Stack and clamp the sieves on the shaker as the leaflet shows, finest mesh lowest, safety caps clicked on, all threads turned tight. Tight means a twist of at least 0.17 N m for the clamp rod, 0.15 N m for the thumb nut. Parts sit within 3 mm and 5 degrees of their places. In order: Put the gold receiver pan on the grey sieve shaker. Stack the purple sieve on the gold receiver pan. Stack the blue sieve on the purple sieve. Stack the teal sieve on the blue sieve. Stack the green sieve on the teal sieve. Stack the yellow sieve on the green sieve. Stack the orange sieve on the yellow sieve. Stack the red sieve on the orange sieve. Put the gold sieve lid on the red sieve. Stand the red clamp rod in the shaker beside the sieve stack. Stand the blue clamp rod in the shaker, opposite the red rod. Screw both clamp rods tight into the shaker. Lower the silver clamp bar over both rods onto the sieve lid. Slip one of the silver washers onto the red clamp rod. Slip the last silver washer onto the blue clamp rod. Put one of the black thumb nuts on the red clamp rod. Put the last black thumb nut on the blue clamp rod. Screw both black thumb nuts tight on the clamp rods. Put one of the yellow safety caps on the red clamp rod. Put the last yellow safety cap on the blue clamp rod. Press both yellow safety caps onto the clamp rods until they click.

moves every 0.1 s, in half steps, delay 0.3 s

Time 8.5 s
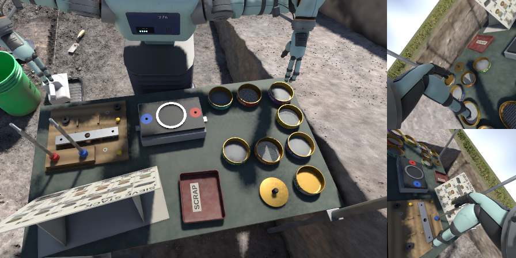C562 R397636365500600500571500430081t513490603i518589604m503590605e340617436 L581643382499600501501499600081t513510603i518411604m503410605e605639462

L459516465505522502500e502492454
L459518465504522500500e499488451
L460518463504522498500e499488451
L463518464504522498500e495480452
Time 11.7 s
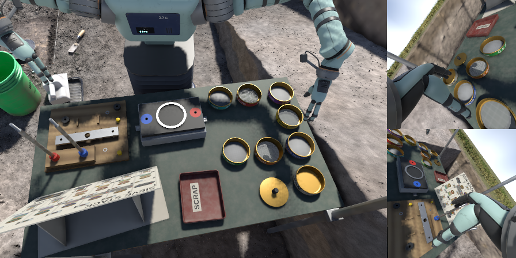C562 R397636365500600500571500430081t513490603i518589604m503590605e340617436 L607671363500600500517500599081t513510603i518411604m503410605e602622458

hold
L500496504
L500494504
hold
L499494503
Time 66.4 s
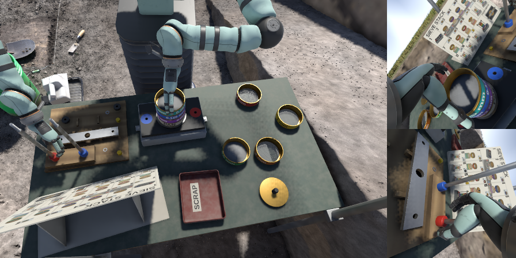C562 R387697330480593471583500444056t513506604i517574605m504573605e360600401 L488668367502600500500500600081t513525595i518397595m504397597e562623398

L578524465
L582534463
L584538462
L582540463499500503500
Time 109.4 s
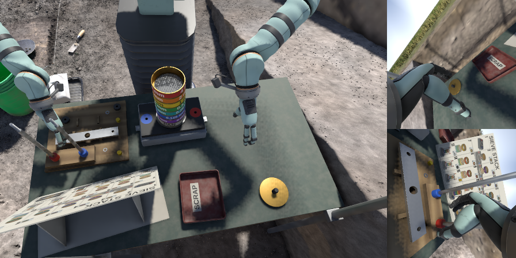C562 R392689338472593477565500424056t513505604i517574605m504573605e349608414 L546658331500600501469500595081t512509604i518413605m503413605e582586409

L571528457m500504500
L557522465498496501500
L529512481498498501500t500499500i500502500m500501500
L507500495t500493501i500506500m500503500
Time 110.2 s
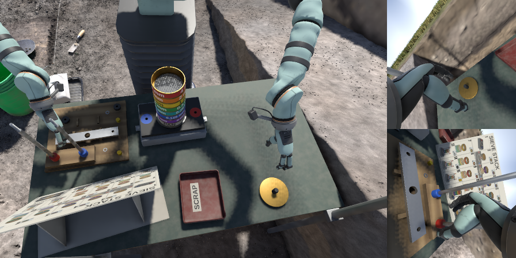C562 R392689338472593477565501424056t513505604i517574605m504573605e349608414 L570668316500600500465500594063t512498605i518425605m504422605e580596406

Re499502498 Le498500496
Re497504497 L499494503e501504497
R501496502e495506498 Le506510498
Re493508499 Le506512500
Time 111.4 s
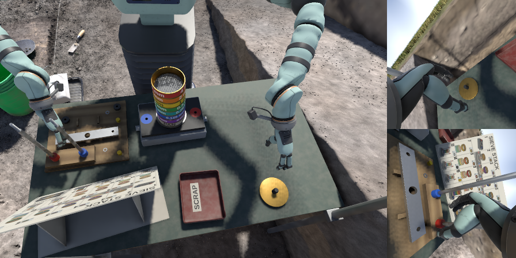C562 R392689338472593477565500424056t513505604i517574605m504573605e346612414 L570668316500600500465500594066t512500604i518421606m504422605e585601406

Re494520502 Le510530498
Re494518502 L501496502e507528497
Re496516502 Le507524497
R499498503e496520502 Le507530495
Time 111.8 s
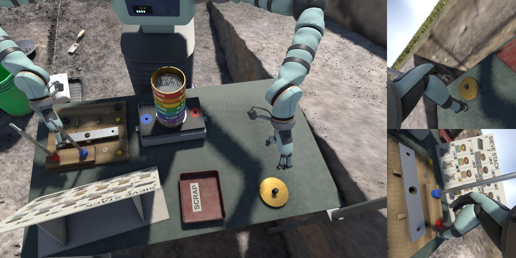C562 R392689338472593477565501424056t513505604i517574605m504573605e344615415 L570668316500600500465500594066t512500604i518421606m504422605e588606407

Re496520502 L499498503e505528496
R500498500e498516501 L499498503e502520495
R499500503e499512498 Le500514494
Re500512496 L501502502
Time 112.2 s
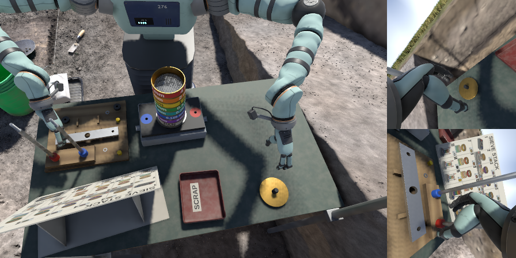C562 R392689338472593477565501424056t513505604i517574605m504573605e342619416 L570668316500600500465500594066t512500604i518421606m504422605e590612408

hold
hold
L509512492t500499500m500501500
L521526478t500497500i500501500
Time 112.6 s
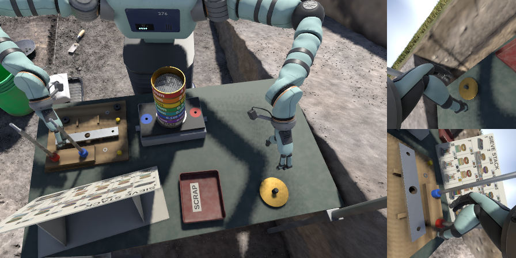C562 R392689338472593477565500424056t513505604i517574605m504573605e342621417 L570668316500600500465500594066t512500604i518421606m504422605e591615408

L527538467t501491501i500505501m500503500
L530542463t500496500i500504500m500505500
L529542466t500496500m500505500
L527542471i500502499m500505500
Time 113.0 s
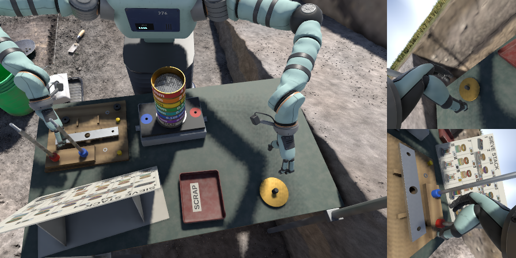C562 R392689338472593477565500424056t513506604i517574605m504573605e342621417 L573672313500600500465500594064t512498604i518422606m504422605e590617406

L524544475t500497500i500503500m500504500
R501498502 L522546475499498498500t500496500i500504500m500505500
L520558476i500505500
L517566480t500497500i500504500m500504500
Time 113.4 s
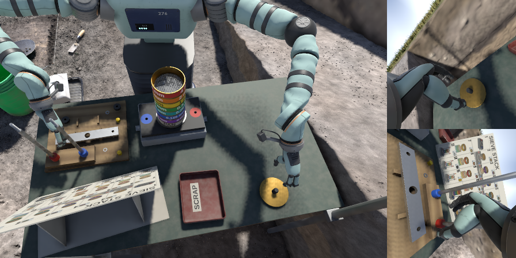C562 R392689338472593477565500424056t513505604i517574605m504573605e342621417 L579682305500600501465499594053t513493605i518427605m504428605e587623400

L512560488t500501500i500501500m500501500
L507546497t500495500i500503500m500502500
L501524502t500499500i500502500m500501500
L499504503t500496500i500503500m500502500
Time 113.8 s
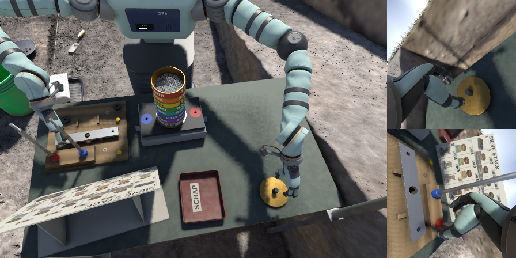C562 R392689338472593477565500424056t513506604i517574605m504573605e342621417 L583693300500600501465499594045t513490605i518431605m504433605e583631394

Lt501490498i500508499m500504499
Lt500499500i500501500m499500500
L499498503t500501500i500501500m500501500
L498508501i500498500m500499500
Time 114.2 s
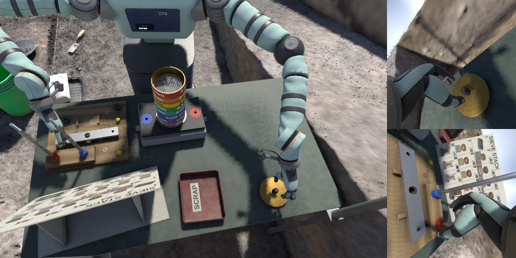C562 R392689338472593477565500424056t513505604i517574605m504573605e342621417 L584700300500600500465500594040t513487605i518434605m504435605e582635393

L496518502t500499500i500501500m500502500
L496526502t500495500i500503500m500501500
L498528501498500501500t500498500i500502500m500502500
L498526501t500497500
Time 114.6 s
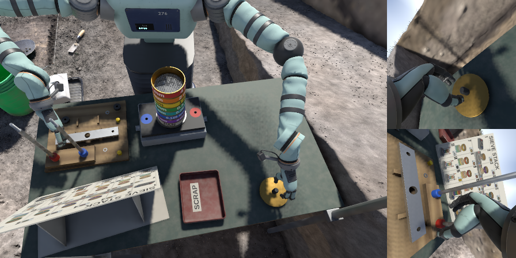C562 R392689338472593477565500424056t513505604i517574605m504573605e342621417 L584701299500600500465500594037t513485604i518436605m503436605e582635393

L499522503t500492498i500505499m500504499
L499510503t500498500i500501500m500501500
L499500503t500502500m500501500
hold
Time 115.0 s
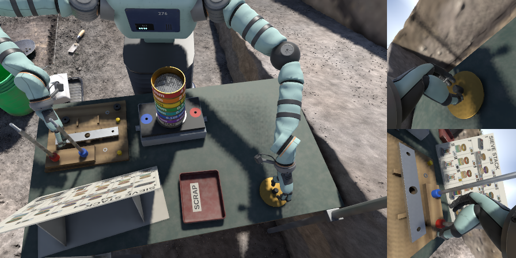C562 R392689338472593477565500424056t513505604i517574605m504573605e342621417 L583708299500600500465500594031t513481604i518439605m503438605e580639392

Lt500499500i500502500m500502500
Lt500492500i500508500m500507500
Lt500489500i500511500m500511500
Lt500498500i500501500m500501500
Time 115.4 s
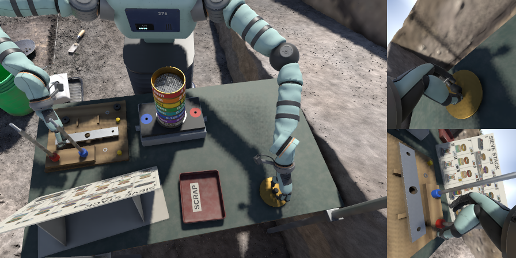C562 R392689338472593477565500424056t513505604i517574605m504573605e342621417 L583709299500600500465500594029t513481604i518440605m503440605e580640392

Lt500494498i500503498m500501499
Lt501488496i500507497m500501499
Lt501485495i500510497m500504499
Li499510497m500504499
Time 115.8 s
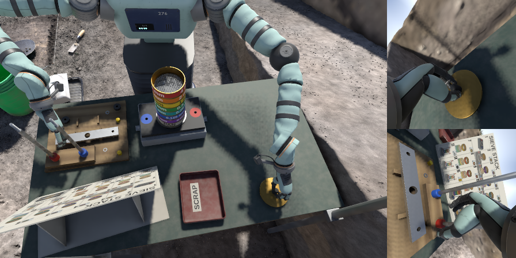C562 R392689338472593477565500424056t513505604i517574605m504573605e342621417 L583709299500600500465500594016t513475604i518446605m503446605e580640392

Lt502487496i499511497m500504499
Li499512497
Lt503486495i499512496
hold
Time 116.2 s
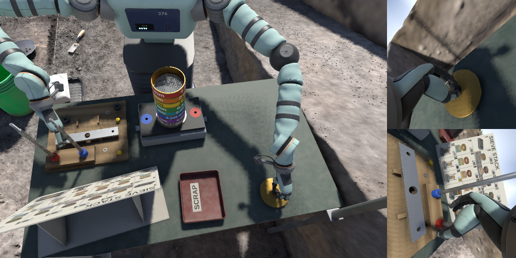C562 R392689338472593477565501424056t513505604i517574605m504573605e342621417 L583709299500600500465500594011t512471603i518447605m503448604e580640392

hold
hold
L500496504
hold
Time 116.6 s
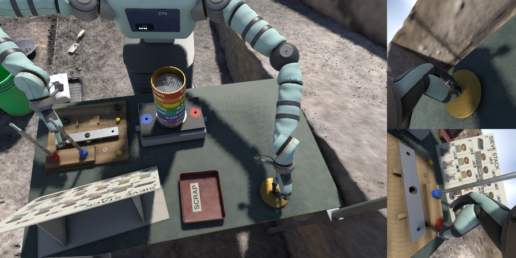C562 R392689338472593477565501424056t513505604i517574605m504573605e342621417 L583709299500600500465500594011t512472604i517448605m503449604e580640392

hold
L498472505500502500500e501484497
L494444507500504500500
L486418513500506500500
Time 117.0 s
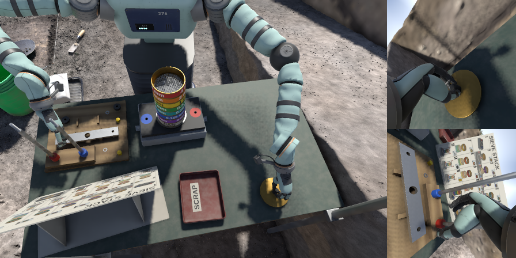C562 R392689338472593477565501424056t513505604i517574605m504573605e342621417 L583709299500600500465500594011t513472604i517448605m503449604e580640392

L476400521500508500500
L463398531501508502500
L453406537501508502500
L444414541500508500500
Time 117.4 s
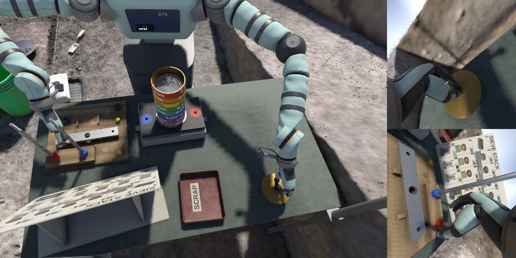C562 R392689338472593477565501424056t513506604i517574605m504573605e342621417 L582699300500600500467500594011t513472604i517447605m503449604e583633394

L437420546500510500500e510454524
L432426550503512501500
L428432555503510501500
L426438555501510502500
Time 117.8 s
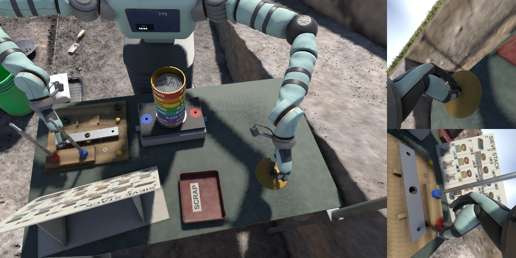C562 R392689338472593477565501424056t513506604i517574605m504573605e342621417 L571677308500600499474501597011t513472604i517447605m503449604e588623401

L424440556501510502500
L422444557502508499500
L421448560502508499500
L421448560501508502500
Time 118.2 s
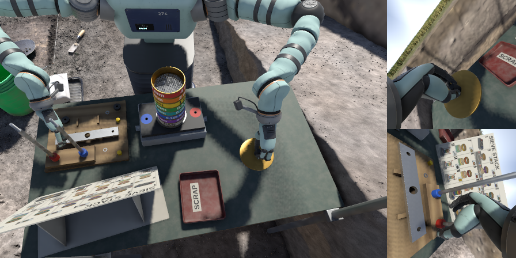C562 R392689338472593477565501424056t513505604i517574605m504573605e342621417 L555663320500600499482501598011t513472604i517447605m503449604e590614407

L421448560501508502500
L421448560503508501500
L419448560503508501500
L420448558500510500500e470462486
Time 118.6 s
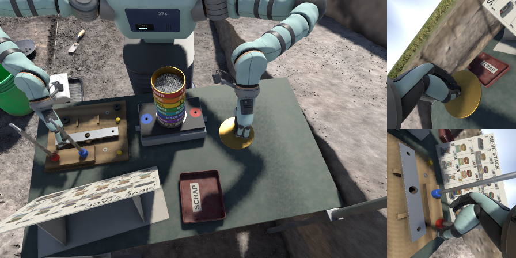C562 R392689338472593477565501424056t513505604i517574605m504573605e342621416 L538652332500600499487501599011t513472604i517447605m503449604e589609409

L418450558500510500500
L419452560503510501500
L419452560503510501500
L417454561500512500500
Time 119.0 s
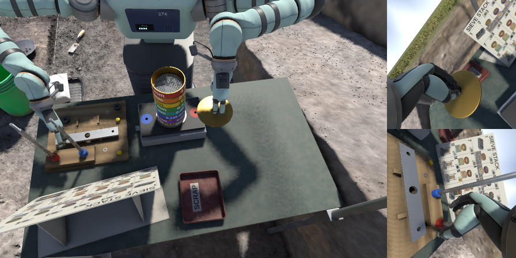C562 R392690338472593477565501424056t513505604i517574605m504573605e342621416 L521642344500600499494501600011t513471604i517447605m503449604e585601407

L417458561500512500500
L420468562501510502500
L426480557501508502500
L449500539
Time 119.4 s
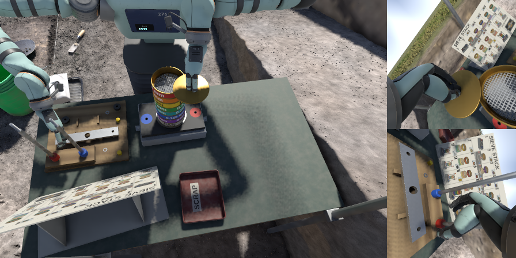C562 R392689338472593477565500424056t513506604i517574605m504573605e342621417 L503633357500600499502501600011t513471604i517447605m503449604e576592404

L473516522501504502500
L491514510
hold
hold
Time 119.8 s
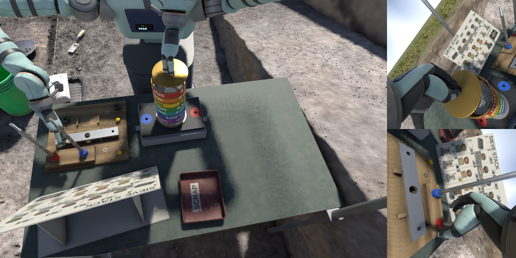C562 R391689338472593477565500424056t513505604i517574605m504573605e342621416 L489631367500600499507501600011t513471604i517447605m503449604e566584401

L502496504
hold
hold
hold
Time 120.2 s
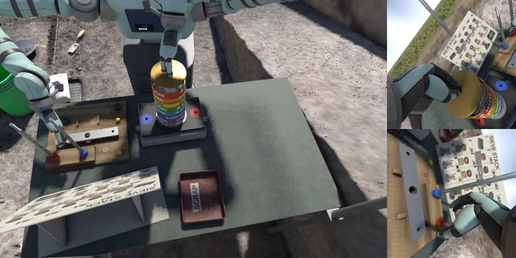C562 R392689338472593477565500424056t513505604i517574605m504573605e342621417 L488632367499600500508500600011t513471604i517447605m503449604e565585400

L504498500
hold
hold
L502496504
hold
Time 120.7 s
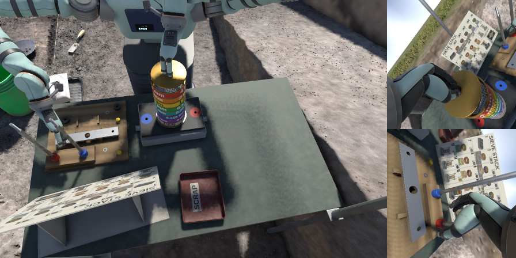C562 R392689338472593477565500424056t513505604i517574605m504573605e342621417 L488633367499600500508500600011t513471604i517447605m503449604e565585400

R501498502
Re502498495 L501498502e497496497
Le497492497
R502498504e503492492 L503498503e498490496
Re504492490 L503500503e498488496
Re504490490 L501500502500500500500e497484497
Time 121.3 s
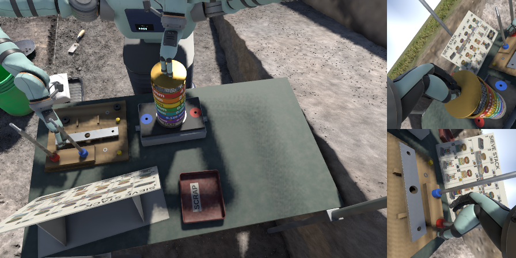C562 R392690338472593477565500424056t513505604i517574605m504573605e342621416 L488633367499600500508500600011t513471604i517447605m503449604e565584401

Re506490489 Le496482495
Re507488491 Le496480495
Re509486490 Le497478497
Re509488490 Le497480497
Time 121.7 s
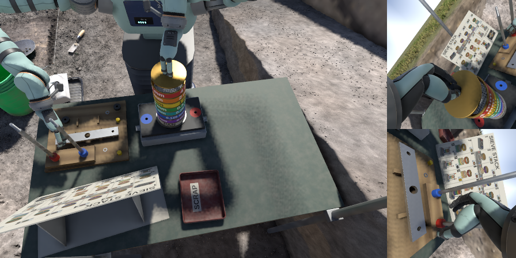C562 R392690338472593477565500424056t513506604i517574605m504573605e343618416 L488633367499600500508500600011t513471604i517447605m503449604e565581401

Re509488492 L503498503t502487496i500512496m500504499e497482497
Re510488493 Le496482495
Re510488493 Le496482495
Re511488495 Le494482496
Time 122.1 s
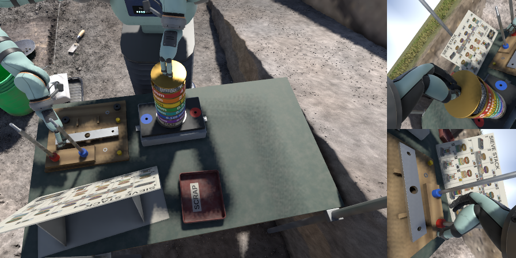C562 R392690338472593477565500424056t513506604i517574605m504573605e344615414 L488633367500600500508500600011t513471604i517447605m503449604e564575400

Re511490495 Le494482496
Re512488497 Le495482498
R501496502e514488496 L502496504e496484495
Re512490497 Le497488497
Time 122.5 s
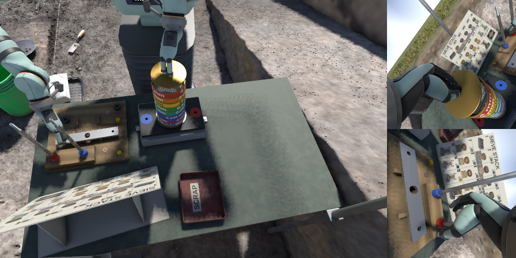C562 R391690338472593477565501424056t513506604i517574605m504573605e346612414 L488633367500600500508500600011t513472604i518448605m503450604e563571400

Re510492498 L503496501e497490497
R503496503 L503496501e499496498
Le496494500
R503494501
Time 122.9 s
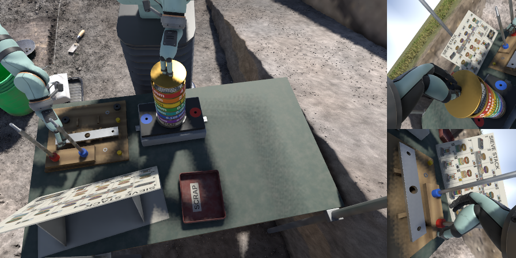C562 R391690338472593477565500424056t513506604i517574605m504573605e348609413 L488633368500600500508500600011t513472604i518448605m503450604e562566400

hold
R501494502 L502494504
hold
hold
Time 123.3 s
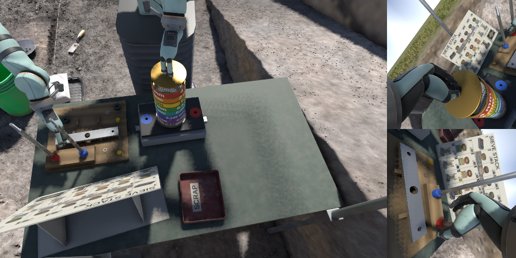C562 R392690338472593477565500424056t513505604i517574605m504573605e349608413 L488633367500600500508500600011t513472604i518448605m503450604e561565399

L502506504
L500518504
L499518503
L501514502
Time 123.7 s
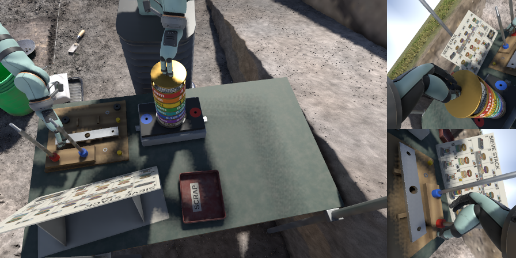C562 R392690338472593477565500424056t513505604i517574605m504573605e349608413 L488633367500600500508500600011t513472604i518448605m503450604e561565400

L502512504
L502510504
L503504501
L503500501
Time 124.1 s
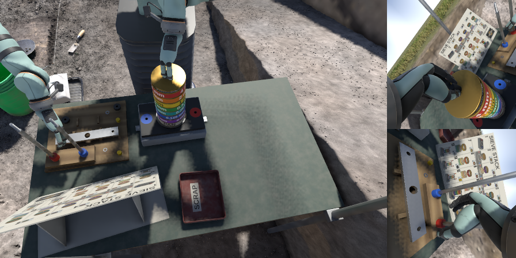C562 R392690338472593477565500424056t513505604i517574605m504573605e349608413 L488637367500600500508500600011t513472604i518448605m503450604e561568398

L503500501
L503502501
hold
Lt503486495m501502498
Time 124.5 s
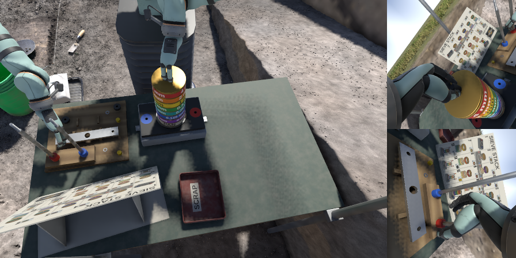C562 R392689338472593477565500424056t513505604i517574605m504573605e349608413 L488639367499600500508500600011t513472604i518448605m503450604e560569397

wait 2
L502498504
Re497522512
Re495538519
Re496540521
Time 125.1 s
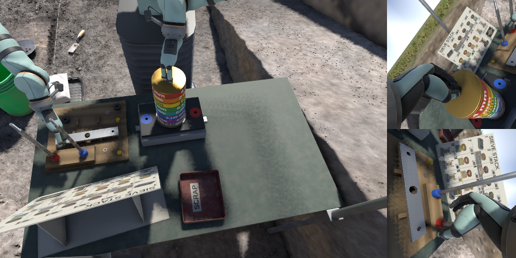C562 R392689338472593477565500424056t513505604i517574605m504573605e349608413 L488640367499600500508500600011t513472604i518448605m504450603e560569397

Re498542520
hold
hold
hold
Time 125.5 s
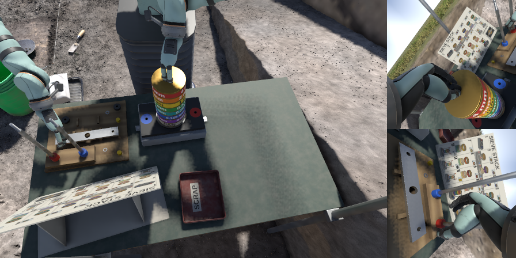C562 R392689338472593477565501424056t513506604i517574605m504573605e348614417 L488640367499600500508500600011t513472604i518448605m504450603e560569397

R498506494500492500500 Lt503488496i499510496m500502499
R492516486499484498500 Lt501495499i499504499m500501500
R488522481499476498500 Lt500501500i500499500m500499500
R485526480500472500500 Lt500501500
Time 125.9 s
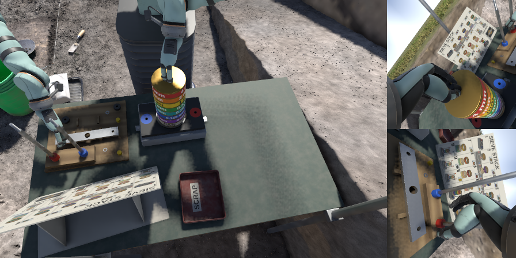C562 R392689338472593477565500424056t513505604i517574605m504573605e348617419 L488640367499600500508500600011t513472604i518448605m504450603e560569397

R487522479500476500500e522486465 Lt500502500i500499500m500498500
R488514481498482501500e519492473 Lt500502500i500498500m500497500
R493504490498488501500e513496484 Lt500505500i500495500m500495500
L502494504t500508500i500493500m500493501
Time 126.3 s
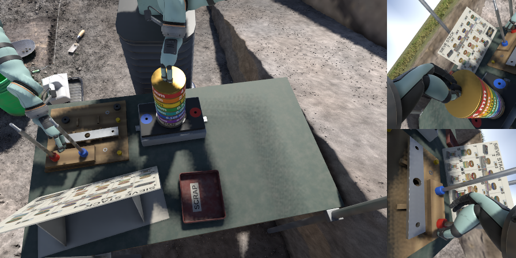C562 R389695334477594473577500436056t513506604i517574605m504573605e350615414 L488640367500600500508500600014t513474604i518446605m504449604e560569397

L502468504m500493501
L505448502t500502500i500499500m500497501
R502496504 L524468496500500506500t500503500i500498500m500497501
L547500489500498515500t500503500i500498500m500497500
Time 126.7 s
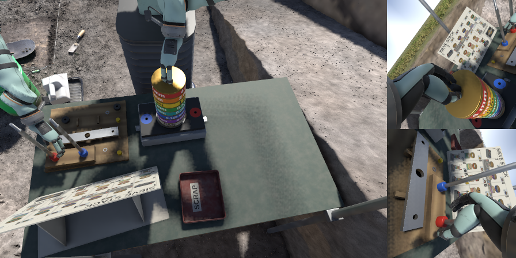C562 R387697330480593470583500444056t513505604i517574605m504573605e353613410 L488639367500600500508500600024t513478604i518442605m503444604e560569397

L575522483500496526500t500504500i500497500m500496500
L595532484501496534500
L599534488502498536500t500503500i500497500m500497500
L596534496501498534500
